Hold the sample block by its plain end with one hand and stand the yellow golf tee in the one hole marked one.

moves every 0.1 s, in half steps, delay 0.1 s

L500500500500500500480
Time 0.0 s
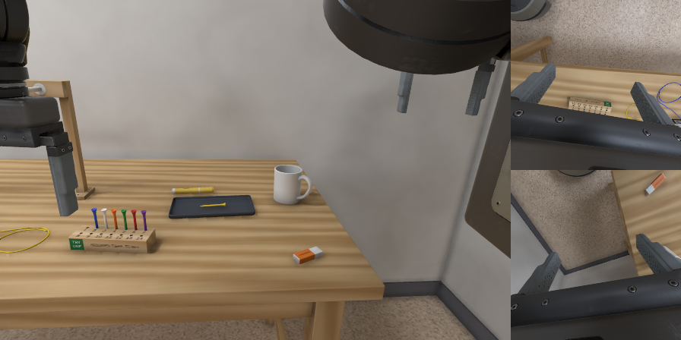C519 R579518382500600500400500508110e626418343 L428543329500600500400500508110e470432352

L499508520502516499500
L496520551504538499500
L494530578506560500500
L495536592506570500500
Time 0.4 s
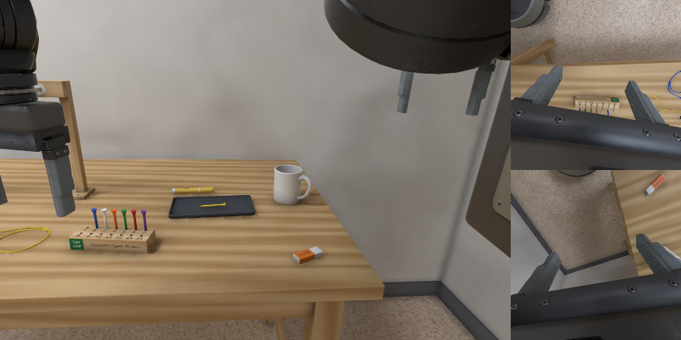C519 R579518382500600500400500508110e625418343 L427547337501600502405500531090e470436355

L496540598506576498500
L495540597505576496500
L493538597507576495500
L495538597507576495500
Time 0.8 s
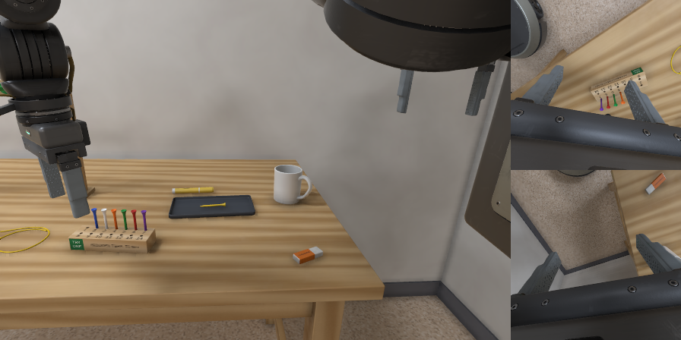C519 R579518382500600500400500508110e626418343 L426555357505600504434501575090e470445361

L495538597506576493500
L494538595504576494500
L495536590504572494500
L496534583502566495500
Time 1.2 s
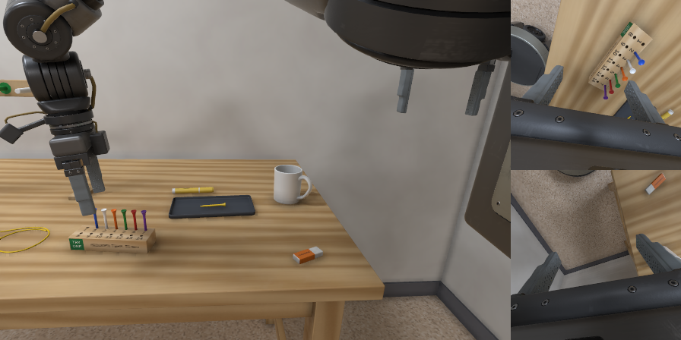C519 R579518382500600500400500508110e626418343 L425563377512599502482501598090e468457365

L497524559503548497500
L498512527502522499500
hold
hold
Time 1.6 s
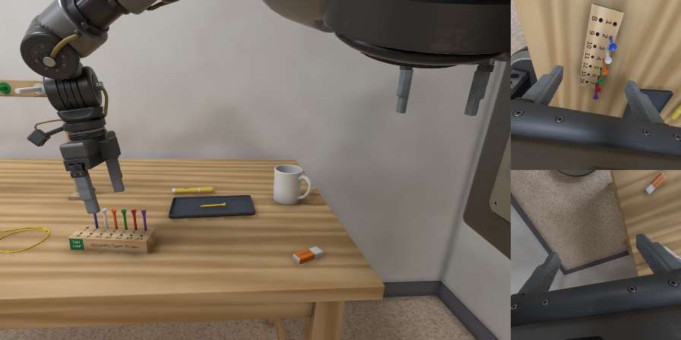C519 R579518382500600500400500508110e626418343 L425567385514599499504500600090e466464366

hold
hold
L500504500500500500486
L502528499
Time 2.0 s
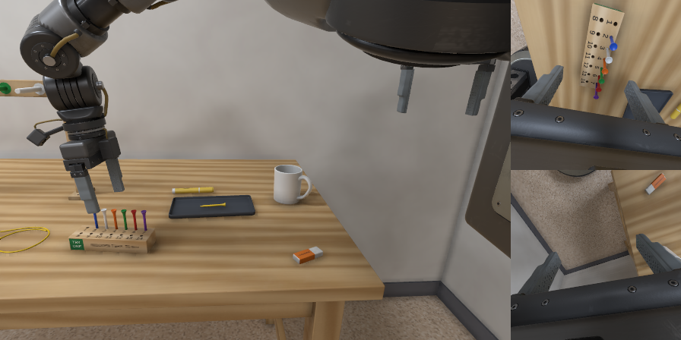C519 R579518382500600500400500508110e626418343 L425567384514599500504500600090e466464366

L504558499
L503580497
L500590500500500500492
L498576501
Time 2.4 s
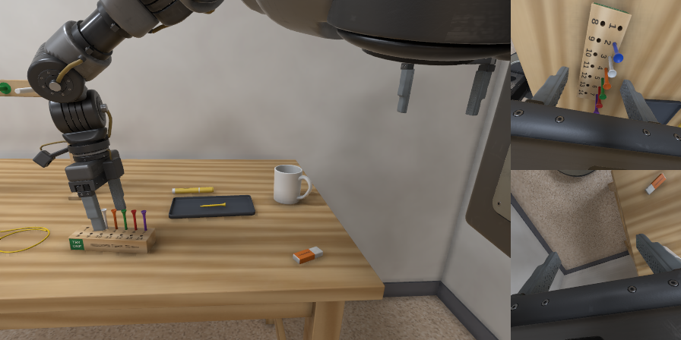C519 R579518382500600500400500508110e626418343 L425581384514599499504500600068e464475367

L500554500e497554503
L502526499
hold
hold
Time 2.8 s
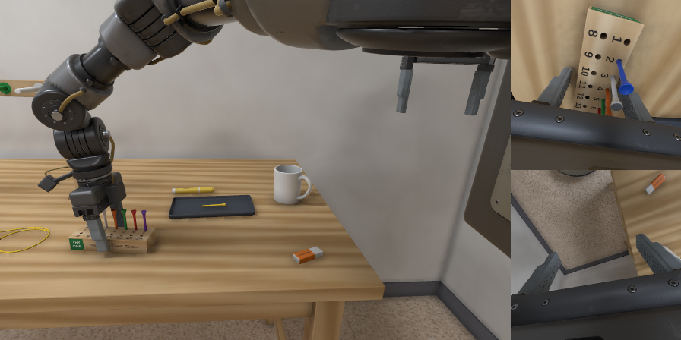C519 R579518382500600500400500508110e625418343 L425589384514599499504500600068e464482367

L499500498500500500467
hold
hold
L500498500
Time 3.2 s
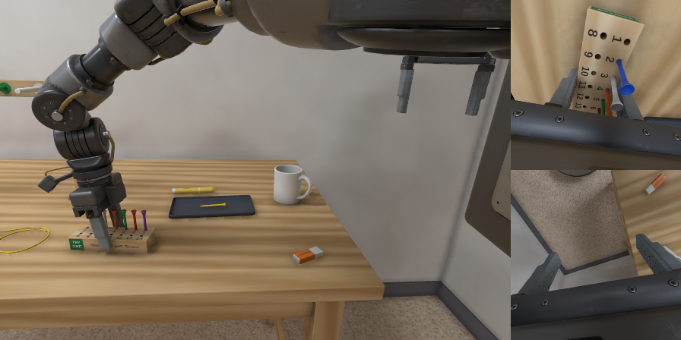C519 R579518382500600500400500508110e625418343 L425589384514599499504500600049e464482367

hold
hold
hold
hold
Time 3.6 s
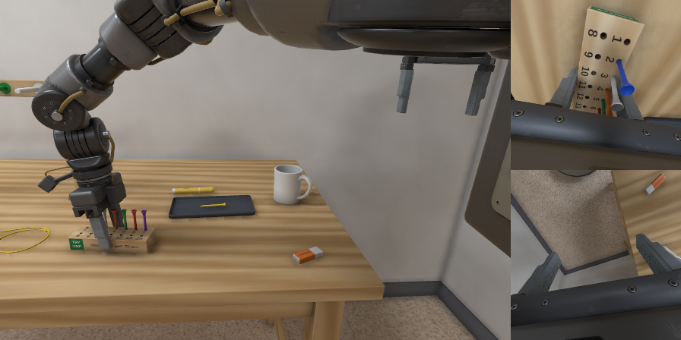C519 R579518382500600500400500508110e625418343 L425589384514599499504500600049e464482367

hold
L502496499
hold
hold
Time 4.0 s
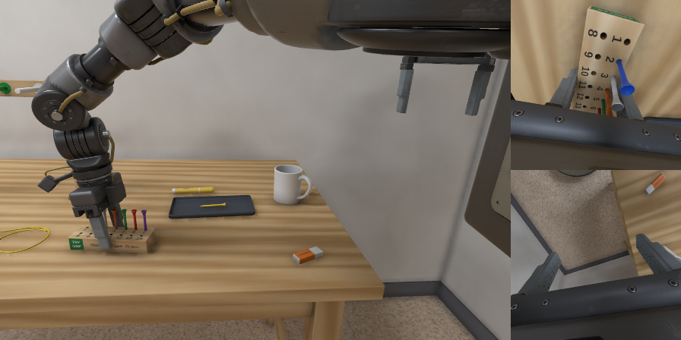C519 R579518382500600500400500508110e625418343 L425589384514599499504500600049e464482367

hold
R484514491492514501470 L500490500
R464528484484528502500 L506480498
R441546480476542505500 L530482495
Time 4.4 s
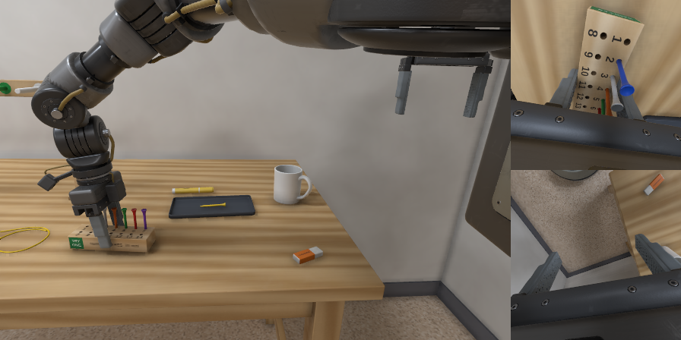C519 R575521381499600494401500517093e624421346 L425587384514599499504500600049e464481368

R427556477473552508500 L562488488
R421560475471560514500 L594492482
R419560474472560515500 L618490477
R417558475473560519500 L627492473
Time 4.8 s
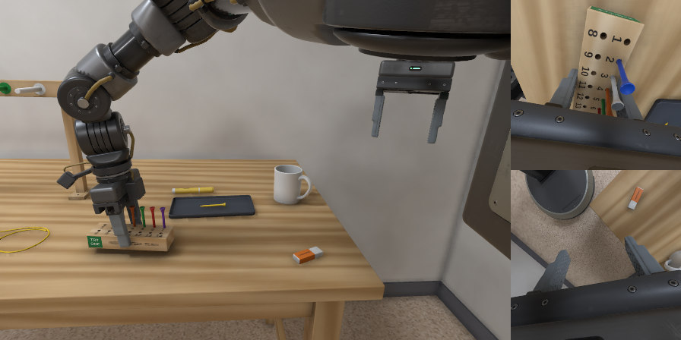C519 R559533376486596478416500554080e622438358 L442585381514599500504500600049e479475376

R415558475475560523500 L626494472
R412558479478560526500 L624498470
R411558481481562529500 L626502472
R412558483484562530500 L627502473e617508523
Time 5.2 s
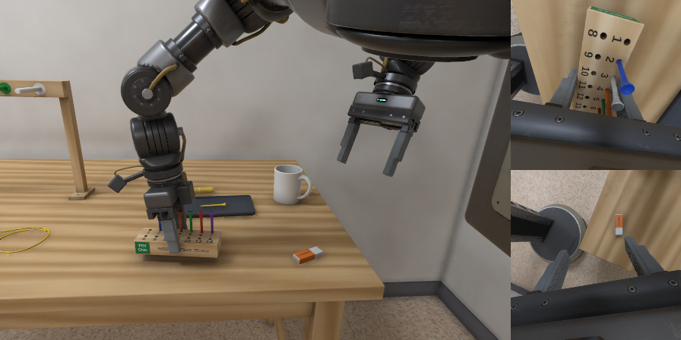C519 R541545372460588474445500584080e626458369 L468585375513599500504500600049e500471382

R412556483486562531500 L625502474e628530518
R415554486490560534500 L607504477e614530511
R418552487494558535500 L581506481e585526503
R427546490498550529500 L545512489e552528501
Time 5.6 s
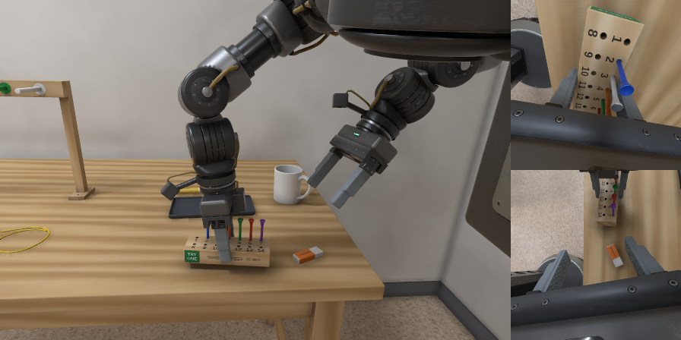C519 R524556369434574489485500599080e628481373 L490586370513599500504500600049e523476385

R442536490500540522500 L517518495e526536500
R467518498501524514500 L500514500
hold
hold
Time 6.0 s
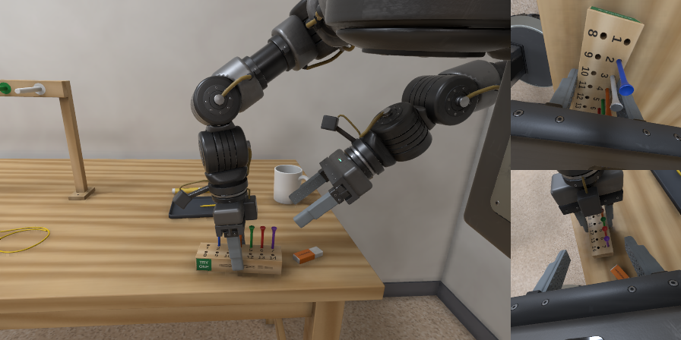C519 R516561368426567502503500600080e626491372 L492589370514599499504500600049e527481385

hold
hold
L499500498500500500527
hold
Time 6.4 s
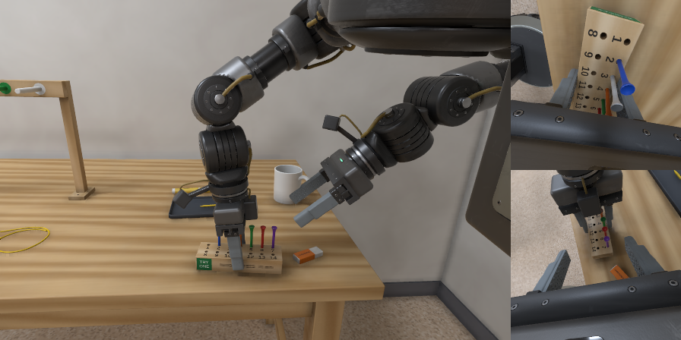C519 R516561368426567503503500600080e626491372 L492589370514599499504500600050e527481385

hold
hold
hold
hold
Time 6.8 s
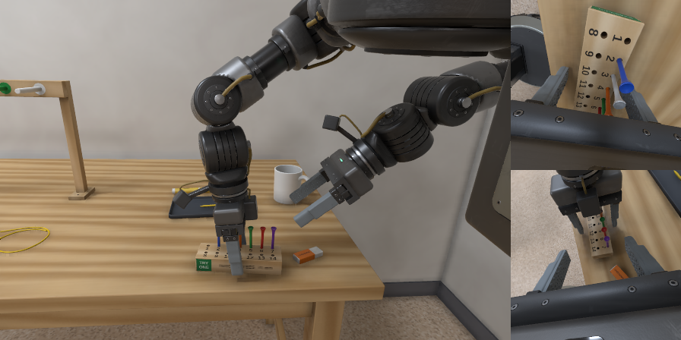C519 R516561368426567503503500600080e626491372 L492589369514599499504500600076e527481385

R497504499 L500482500
R497508499 L500452500
R496512500 L500418506501500502460
R493516498 L498396518500498506460
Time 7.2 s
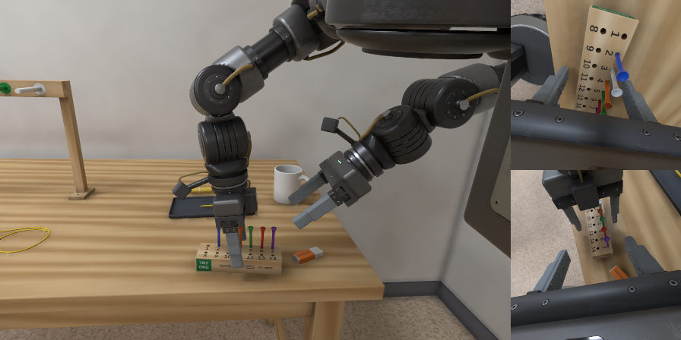C519 R516563368426567503503500600080e625492372 L492580370513599500504500600076e528473384

R493520498 L490410547500496517460
R493524498 L479454588500494532463
R492528501 L472488621500492543500e600512480
R489530504 L474500635499492546500
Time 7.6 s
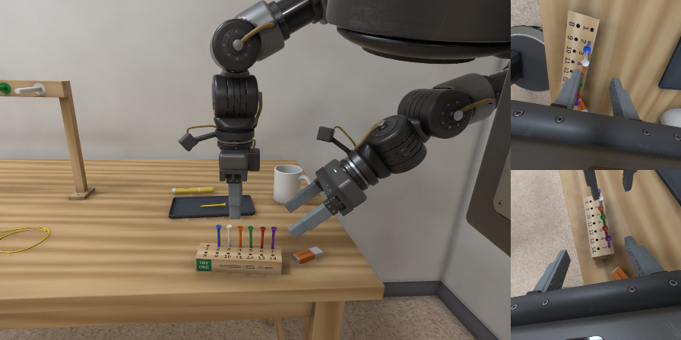C519 R514567368426567503503500600080e623496371 L488568385494600500500500600034e544466380

R488530503 L472500636499492548500
R487528499 L469504635498492550500
R488524498 L472516629499492548500
R491522499 L475532626499492546500
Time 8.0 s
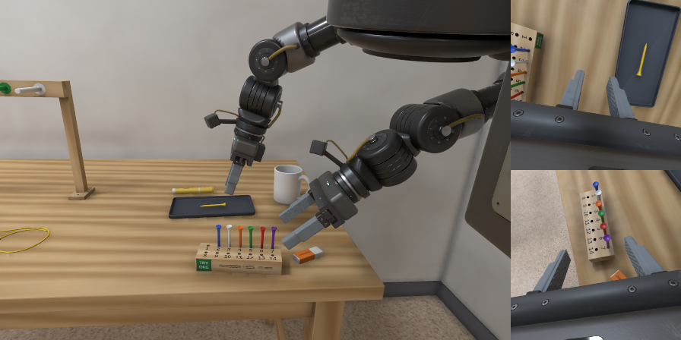C519 R511573368426567503503500600080e620501370 L483569412462592497494501600034e553476379

R494520500e493524494 L477544610498492539500
R494516500e498526494 L481548587500494532500
R496510500e500524496 L487536555500496522500
R497504499 L496520523
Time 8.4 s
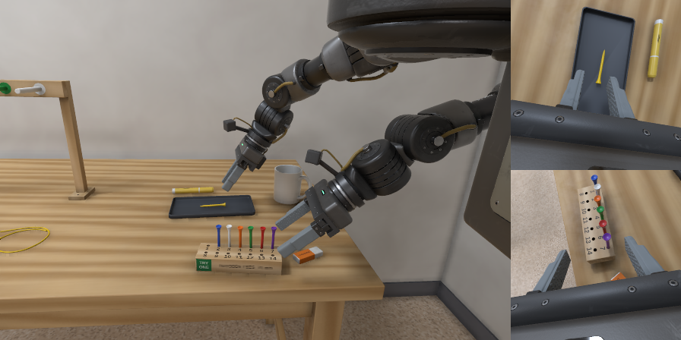C519 R510577369426567502503500600080e620505369 L479577431442581493489501599034e545491381

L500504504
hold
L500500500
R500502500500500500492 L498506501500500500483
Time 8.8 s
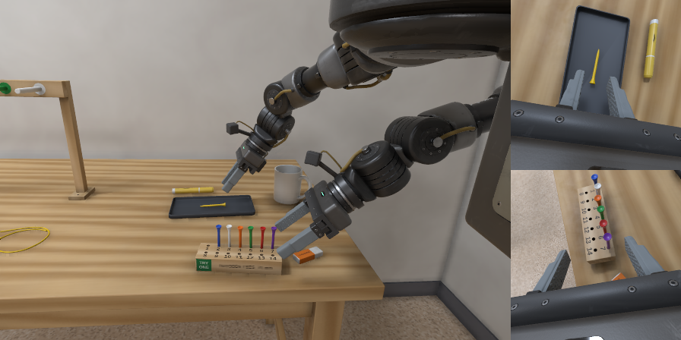C519 R510577368426567503503500600080e620506368 L479577431441581494489500599034e545492382

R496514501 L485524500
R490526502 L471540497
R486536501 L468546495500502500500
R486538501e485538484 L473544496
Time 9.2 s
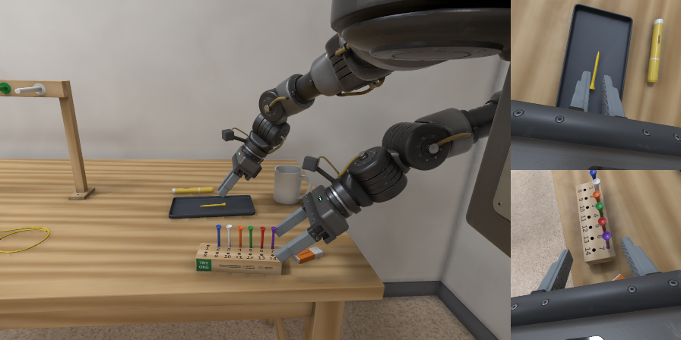C519 R508581369426567502503500600072e618509367 L475584431441581493489500599017e541497382

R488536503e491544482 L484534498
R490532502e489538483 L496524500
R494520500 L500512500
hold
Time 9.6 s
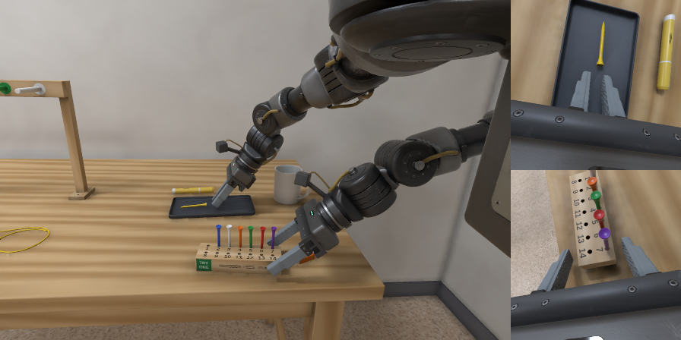C519 R506588369426567502503500600072e615516364 L473590431441581494490500599017e538501382

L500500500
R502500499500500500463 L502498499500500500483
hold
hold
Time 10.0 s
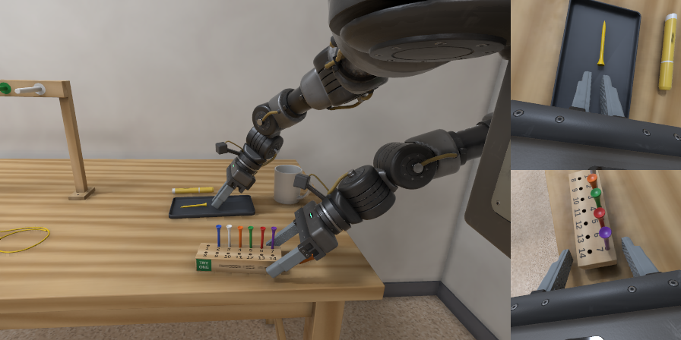C519 R506588369426567503503500600058e616516364 L473590430441581494490500599000e538501382

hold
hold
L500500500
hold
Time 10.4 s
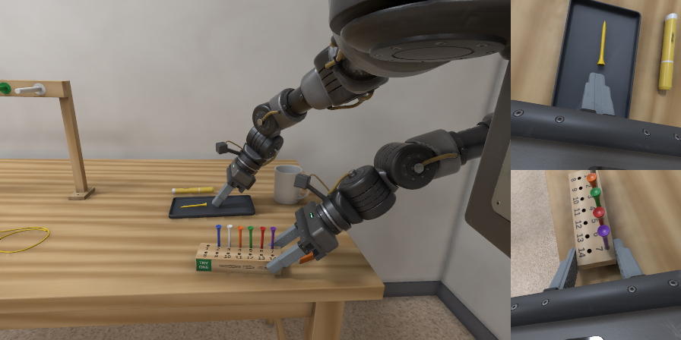C519 R506588369426567503503500600050e616516364 L473590430441581494490500599000e538501382

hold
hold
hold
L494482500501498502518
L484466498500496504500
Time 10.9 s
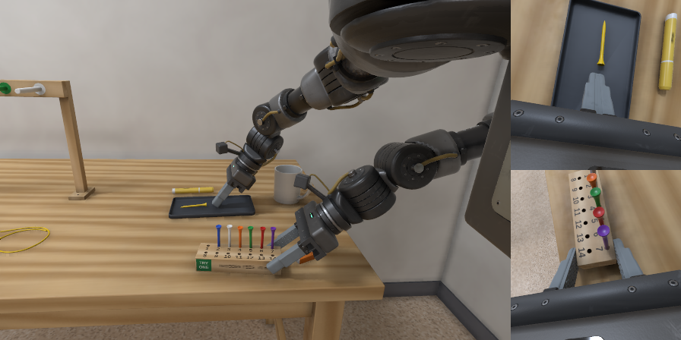C519 R506588369426567502503500600049e616516364 L472589430441580494489500599000e538500382

L457470495499492513500
L434490492497488520500
L439508492497488519500
L462516496498492512500
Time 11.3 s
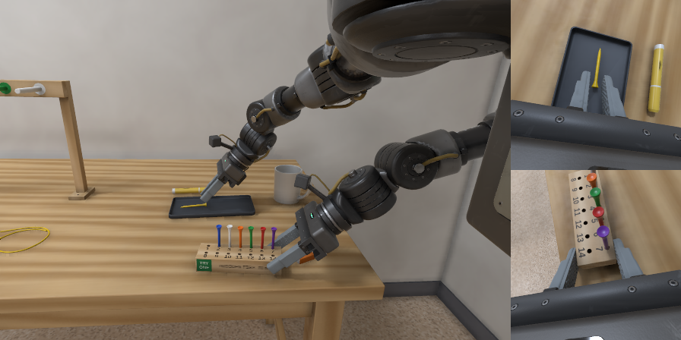C519 R506588369426567502503500600049e616516364 L461586429433573488482500598018e532503383

L485520500
L497520499
L500512500
hold
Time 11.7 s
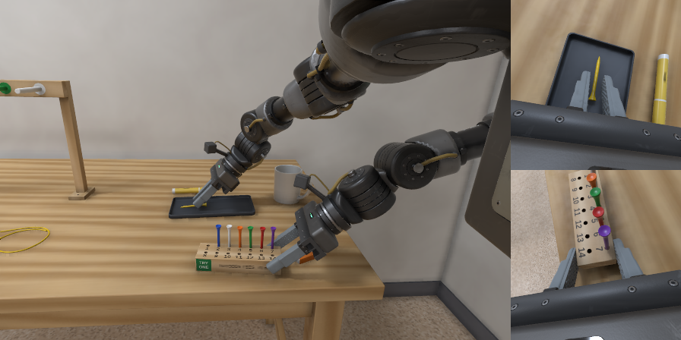C519 R506588369426567503503500600049e616516364 L460589429432572487481500598018e529506382

L500500500
L502500499500500500482
hold
hold
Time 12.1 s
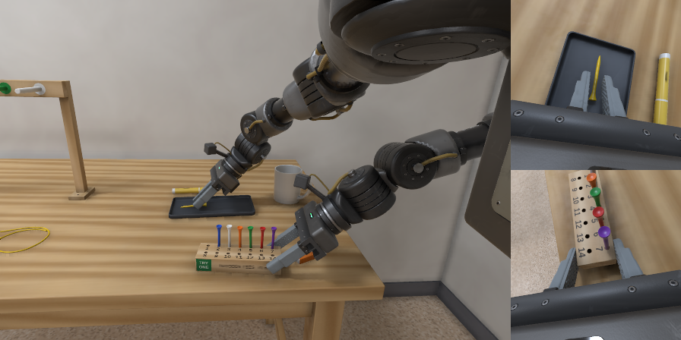C519 R506588369426567503503500600049e616516364 L460589429432572487481500598014e529506382

hold
hold
hold
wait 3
L500474496501500497500
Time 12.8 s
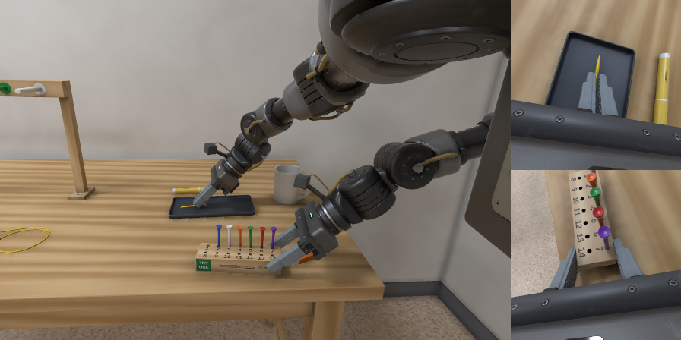C519 R506588369426567503503500600049e616516364 L460589429432572487481500598003e529506382

L503448486503498490500
L512434454506494467500
L520438421512488444500
L528442401517484429500
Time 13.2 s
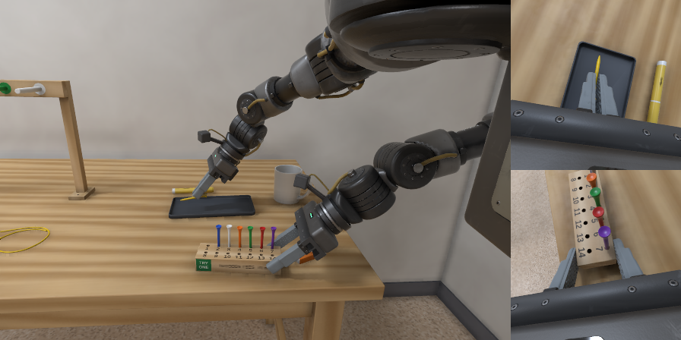C519 R506588369426567502503500600049e615516364 L461578421448585489478499597003e534489384

L534446394519484422500
L534452396522486420500
L534458401525484421500
L534466401527484423500
